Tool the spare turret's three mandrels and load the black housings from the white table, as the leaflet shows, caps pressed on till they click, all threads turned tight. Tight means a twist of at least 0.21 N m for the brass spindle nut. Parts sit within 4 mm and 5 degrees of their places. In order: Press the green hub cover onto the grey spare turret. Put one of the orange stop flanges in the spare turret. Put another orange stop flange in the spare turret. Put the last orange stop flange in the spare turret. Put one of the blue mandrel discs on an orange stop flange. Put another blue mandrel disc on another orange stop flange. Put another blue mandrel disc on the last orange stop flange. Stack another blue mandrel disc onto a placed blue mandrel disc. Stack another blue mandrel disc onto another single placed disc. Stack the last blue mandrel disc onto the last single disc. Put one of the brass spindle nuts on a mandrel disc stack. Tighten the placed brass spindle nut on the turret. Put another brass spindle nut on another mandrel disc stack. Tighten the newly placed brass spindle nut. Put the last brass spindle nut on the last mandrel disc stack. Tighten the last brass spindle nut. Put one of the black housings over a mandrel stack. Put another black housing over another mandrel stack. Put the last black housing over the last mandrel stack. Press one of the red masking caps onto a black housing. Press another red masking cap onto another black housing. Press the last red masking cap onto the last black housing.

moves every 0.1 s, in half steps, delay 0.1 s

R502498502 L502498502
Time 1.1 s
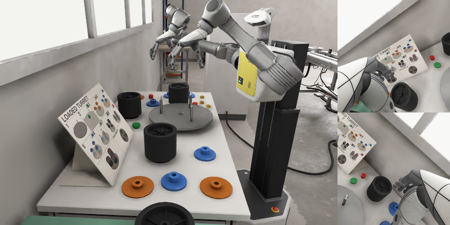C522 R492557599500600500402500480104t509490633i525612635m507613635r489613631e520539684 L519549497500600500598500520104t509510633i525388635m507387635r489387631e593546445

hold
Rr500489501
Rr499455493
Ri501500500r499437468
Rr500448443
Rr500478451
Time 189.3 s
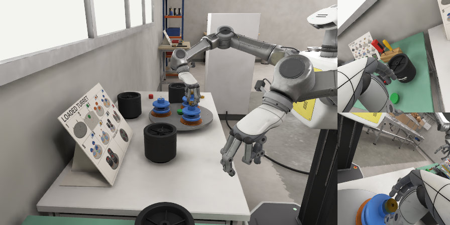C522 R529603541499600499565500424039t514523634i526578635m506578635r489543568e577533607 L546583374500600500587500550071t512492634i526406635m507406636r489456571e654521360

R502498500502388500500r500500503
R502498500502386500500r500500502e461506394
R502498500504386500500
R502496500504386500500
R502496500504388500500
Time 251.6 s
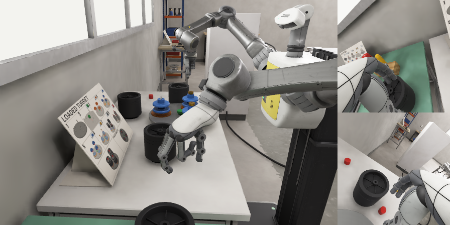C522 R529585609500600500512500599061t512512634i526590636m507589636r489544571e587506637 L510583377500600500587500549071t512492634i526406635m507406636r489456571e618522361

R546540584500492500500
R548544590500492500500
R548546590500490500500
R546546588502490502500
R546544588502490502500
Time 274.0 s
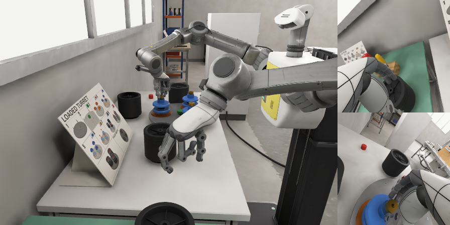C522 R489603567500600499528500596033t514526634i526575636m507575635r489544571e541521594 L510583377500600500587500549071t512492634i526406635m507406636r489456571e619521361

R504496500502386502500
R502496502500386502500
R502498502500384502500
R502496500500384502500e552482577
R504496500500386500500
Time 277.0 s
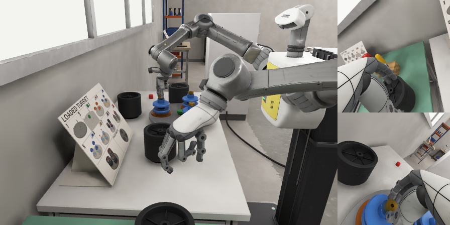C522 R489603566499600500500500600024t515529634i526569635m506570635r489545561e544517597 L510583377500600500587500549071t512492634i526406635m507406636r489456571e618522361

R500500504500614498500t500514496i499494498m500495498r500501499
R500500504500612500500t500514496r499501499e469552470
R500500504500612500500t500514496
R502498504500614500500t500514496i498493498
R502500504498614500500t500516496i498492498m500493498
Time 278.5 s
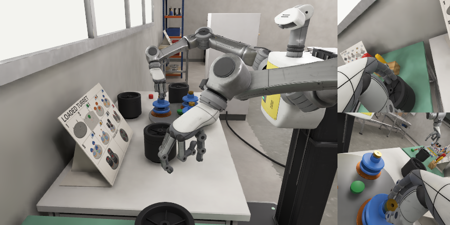C522 R489603566501600502509502400024t515530634i526569636m507570635r488546560e557532628 L510583377500600500587500549071t512492634i526406635m507406636r489456571e619521361

R504498502498612504500t500515496
R504498502498592504500t500515496
R502498502496568502500t500514496
R502498502498538502500t500514497
Rt500514497i498493498
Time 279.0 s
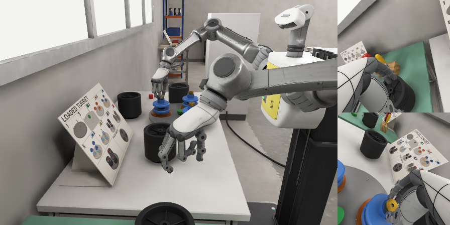C522 R489603566500600500441500419024t515530634i526569636m507570635r488546560e567520633 L510583377500600500587500549071t512492634i526406635m507406636r489456571e618522361

Rt499512497i498494498m500495498
Rt499509498i499495499m500496499
Rt499507498i499496499m500497499
R502498502500494500500t500502500i500498500m500499500
R502498502500486500500t500499500i500499500m500500499
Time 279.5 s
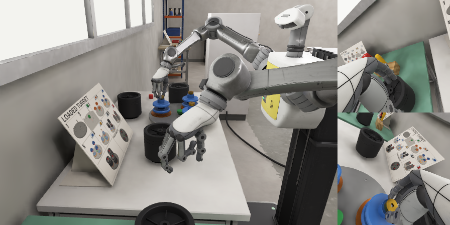C522 R489603566500600500442500418025t515529634i526570636m507571635r488546560e568520633 L510583377500600500587500549071t512492634i526406635m507406636r489456571e618522361

R502500502500470500500i500501500m500501500
R502500502500448500500
R502500502500420500500t500499500i500501500m500501500
R502500502500398500500t500497500i500502500m500503500e438550463
R502500502500388498500i500503500m500503500
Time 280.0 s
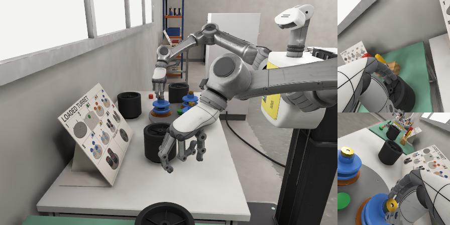C522 R489603567499600501495500400030t515527634i527573636m507573635r488546560e560530631 L510583377500600500587500549071t512492634i526406635m507406636r489456571e618521361

R502500500500386498500t500498500i499503499
R502500500502386498500i500501500
R502498500502384498500i500501500r500498504
R502498500502384498500t500501500r501497507
R502498498504384498500r501498508e447504395
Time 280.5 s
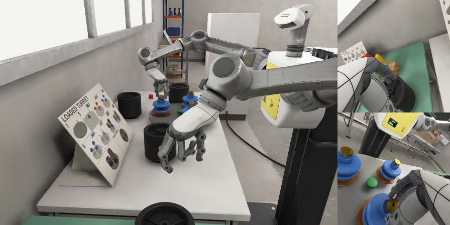C522 R489603567499600498583500445034t514525634i526576636m507575635r489544564e542538611 L510583377500600500587500549071t512492634i526406635m507406636r489456571e618521361

R502498500504384500500i499500500r500499506
R502496500504384500500r500500504
R502496500504386500500
R502498502506386500500
R502498502504384502500r500500501e504448464
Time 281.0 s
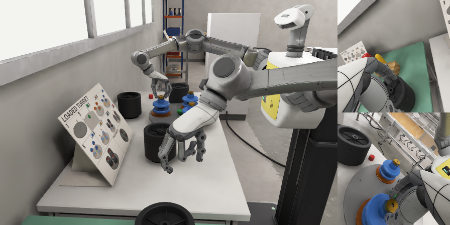C522 R489604567500600499590500543033t515526634i525576636m507575635r489544571e537533594 L510583377500600500587500549071t512492634i526406635m507406636r489456571e619521361

R502496502504384502500
R502496502504384502500
R502496502502384502500
R500496502502384502500
R500496502502384502500
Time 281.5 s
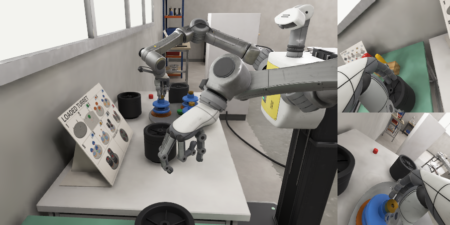C522 R489603567500600500508500600033t515526634i525576636m507575635r489543571e542519597 L510583377500600500587500549071t512492634i526406635m507406636r489456571e619521361

R502496500500384500500e542460550
R504496500500386500500
R504498502500384502500
R504498502498384502500
R504498502498386502500e560510593
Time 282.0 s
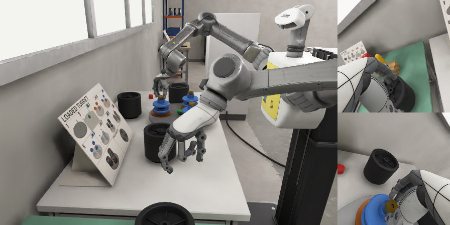C522 R489603566501600501418500557033t514526634i525576636m507575635r489543571e555513615 L510583377500600500587500549071t512492634i526406635m507406636r489456571e618522361

R504498502498388502500
R504496502498406502500
R502498502496432502500
R500498500496464502500
R502498500
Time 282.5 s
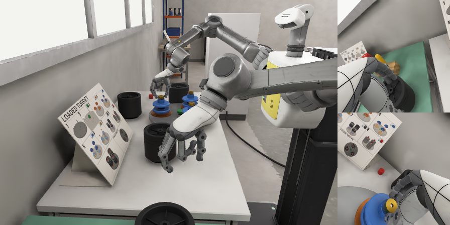C522 R489603566500600501401500489033t514526634i525576636m507575635r489543571e566518630 L510583377500600500587500549071t512492634i526406635m507406636r489456571e618521361

hold
R504498500498500500500
hold
hold
R502498502498506500500t500503500i500497500m500498500
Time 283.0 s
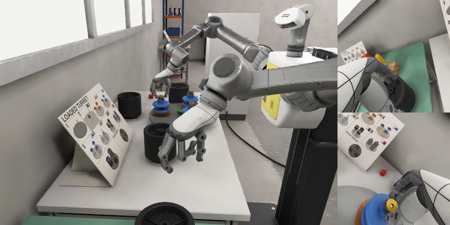C522 R489603566500600501401500488033t514526634i525576636m507575635r489543571e566518631 L510583377500600500587500549071t512492634i526406635m507406636r489456571e618521361

R502498502500512500500t501506500i500493500m500495500
R502498500500512500500m500495500
R502498500500512502500t500502499i500498499m500500499e491494486
R502498500500512502500t501511497i500496498m500497498r500500499
R502498502500516500500t502519494i499492497m500494497r500500497
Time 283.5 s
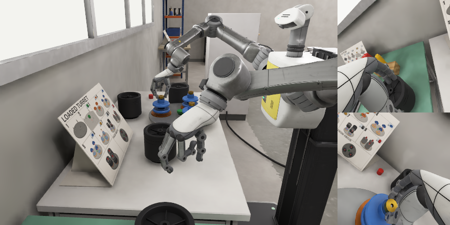C522 R489603566500600500400500499027t515528634i526571635m507572635r489543571e565517629 L510583377500600500587500549071t512492634i526406635m507406636r489456571e618522361

R500498502500532500500t503526492i499489497m500489497
R500498502500552500500t503528490i498487496m499489496r500500497
R500498500500578500500t503528490i498487496m499489496r500500497e453480434
R498498500502600500500t503527491m500490496r500500497
R498498502502612500500t502525492i498488497m500491497r500500497
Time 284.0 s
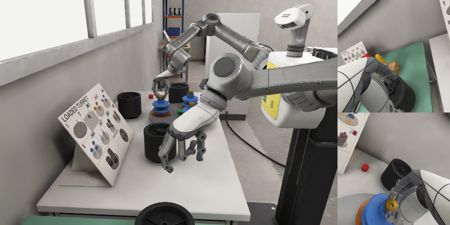C522 R489603566500600499414500551023t515530634i526569635m506569634r489544566e557513617 L511583377500600500587500549071t512492634i526406635m507406636r489456571e618521361

R498498502502614500500t502524492i498490497m500492497r500501497e439504405
R500498502502614500500t502522493i498491497m500493497r500501497
R500498502502614500500t502520494i498492498m500494498r500501497
R500500504500614498500t501519495i498493498m500495498r500501498
R500500504500614498500t501518495
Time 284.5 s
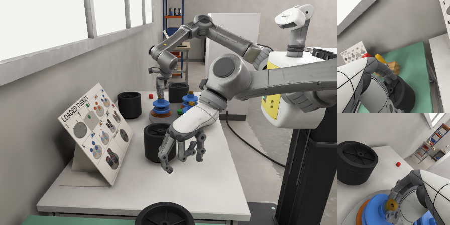C522 R489603566500600500499500600024t515530634i526569635m506570634r489545561e543518598 L510583377500600500587500549071t512492634i526406635m507406636r489456571e618521361

R500500504500616500500t501517495i499493498r500502499e464550456
R500500504502614500500t501517495
R502500504500614500500t501517495
R502500504498614500500t501517495
R502500504498612500500t501518495i498492498m500493498
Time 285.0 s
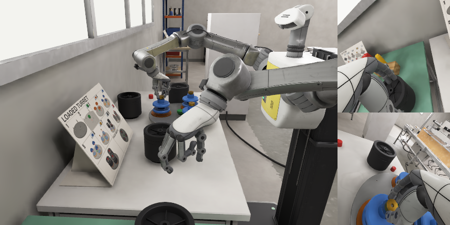C522 R489603566500600500585500552024t515530634i526570635m506571635r489547560e537531593 L510583377500600500587500549071t512492634i526406635m507406636r489456571e618522361

R502500504498612500500t501518495i498491498
R504500504498614500500t501519495i498491497m500492497e508532544
R504500504498614500500t501518495
R504500504498616502500t501518495
R504500504498614502500t501518495
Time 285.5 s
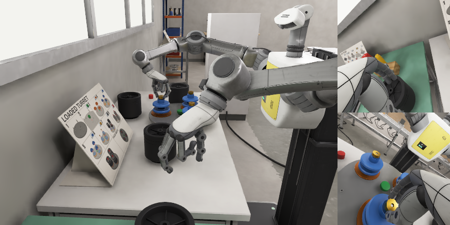C522 R489604566500600501590501455024t515531634i525570635m507571634r489547560e540537607 L510583377500600500587500549071t512492634i526406635m507406636r489456571e619521361

R504498504498616502500t501518495
R502498504496614502500t501519494
R502498502496616502500t501520494i499490497e570476585
R502498502496614502500t501520494
R502498502496614502500t501520494
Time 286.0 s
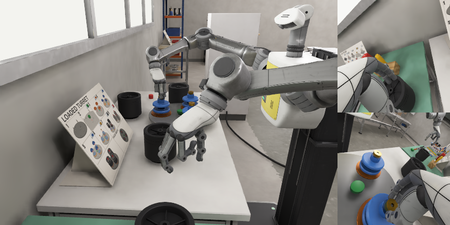C522 R489604566500600502509502400023t515531634i526570635m507570634r489547560e557532628 L510583377500600500587500549071t512492634i526406635m507406636r489456571e619521361

R502498502498612502500t501520494
R502498502498594504500t501519494
R502498502498568504500t501519494
R502498502498538502500t501519494
Rt501519494
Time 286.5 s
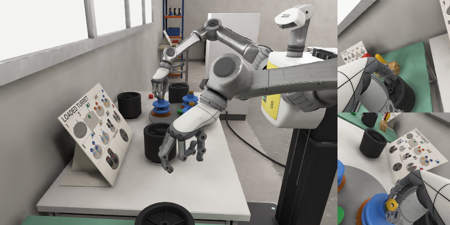C522 R489604566500600501441501419023t515531634i526570635m507570634r489547560e567521633 L510583377500600500587500549071t512492634i526406635m507406636r489456571e618522361

Rt501519494
Rt501519494
Rt500515496i498493498m500494498
R502498502500494500500t500505499i499498499m500498499
R502498502500486500500t500499500i500501500m500501500
R502498502500468500500
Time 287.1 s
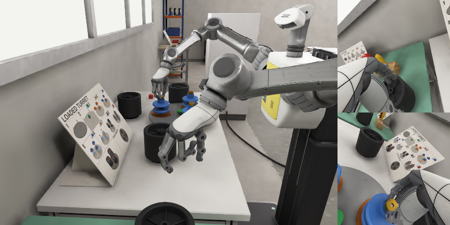C522 R489604566500600500442500418025t515530634i526571635m507571635r489547560e567522634 L510583377500600500587500549071t512492634i526406635m507406636r489456571e618522361

R502498502500448500500t500499500
R502500502500422500500i500501500m500501500
R502500502500400500500t500498500i500502500m500502500e440548463
R502500500500390498500m500502500
R502498498500386498500
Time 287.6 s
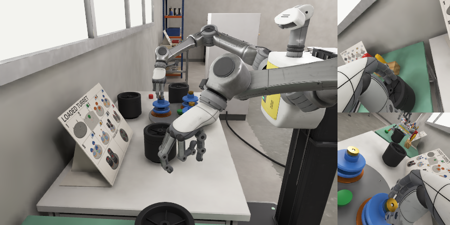C522 R489604567499600501504501400030t515528634i526574635m507574635r489547560e556533628 L510583377500600500587500549071t512492634i526406635m507406636r489456571e618522361

R502500500500388498500
R502498500502386498500r500498504
R502498500502388498500r500498506
R502498500504386498500
R502500500504388500500i499501500r500499505e458492406
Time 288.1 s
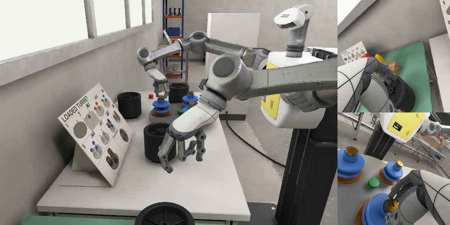C522 R489604567499600498587500451032t515527634i526574635m507575635r489545565e540539607 L510583377500600500587500549071t512492634i526406635m507406636r489456571e619521361

R502498500504388500500r500499504
R502496502504388500500r500499504
R502496502506386500500
R502498502504386502500
R502498502504386502500
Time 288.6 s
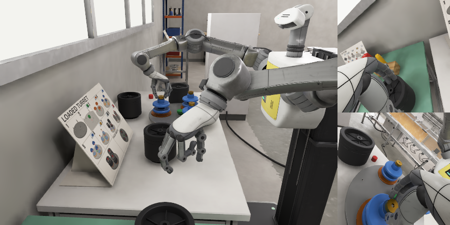C522 R489604567500600499587500549032t515527634i525575635m507575635r489544571e537531594 L510583377500600500587500549071t512492634i526406635m507406636r489456571e619521361

R502496502504388502500e516446493
R502496502502386502500
R502496502502386502500
R502496502502386502500m500501501
R502496502502386502500e538460546
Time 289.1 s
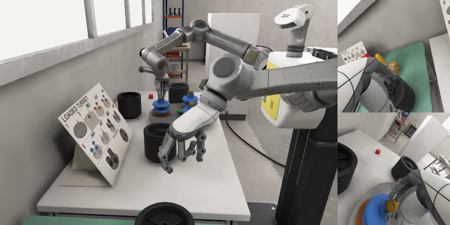C522 R489604566500600500504500600032t515527634i525575635m507575635r489544571e544518599 L510583377500600500587500549071t512492634i526406635m507406636r489456571e619521361

R502496502500388502500
R502496500500388502500
R502498500498386502500
R504498502498386500500e560502587
R504498502498386500500
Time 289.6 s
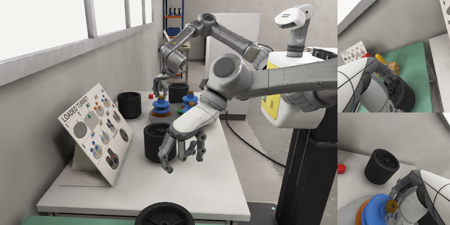C522 R489604566501600501417500555033t515526634i525575635m507576636r489544571e557514618 L510583377500600500587500549071t512492634i526406635m507406636r489456571e618522361

R504496502498392502500
R506498502496398502500
R504498502496412502500
R502498502496430502500
R500496502496456502500e511530525
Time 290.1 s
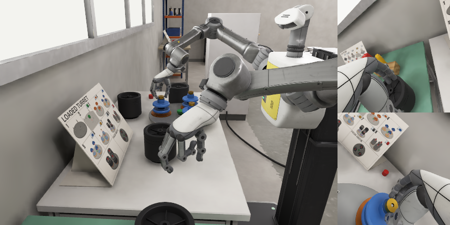C522 R489604566501600502405501470033t515526634i525575635m507576636r489544571e568522634 L510583377500600500587500549071t512492634i526406635m507406636r489456571e618522361

R500496502
hold
hold
R502500500498500500500
R502500502
